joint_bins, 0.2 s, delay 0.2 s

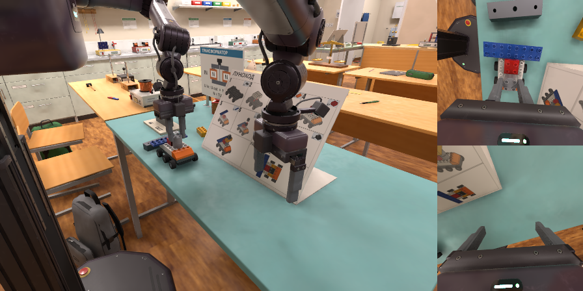R joints 85 58 -106 98 -71 -5 129, 457 -304 112, 0 0 -100, 0 -100 0, 110. L joints 86 23 -114 114 -68 -14 103, 338 57 91, 0 0 -100, 97 23 0, 30. Torso joints 771. Base. Camera 190 -657 402, 34 83 -44, 92 -39 -2

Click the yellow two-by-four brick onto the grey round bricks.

128 128 128 128 128 128 128 255 129 129 129 129 127 129 129 103 128 128 128 128
